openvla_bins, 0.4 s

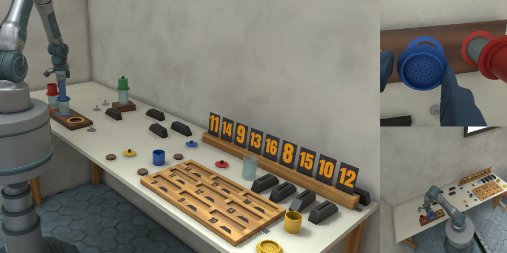R -674 -168 2029, -8 87 49, -35 -48 80, 69. Base. Camera 740, 3 -93 -37

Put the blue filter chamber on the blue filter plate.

145 105 104 128 131 129 197 128 128 128
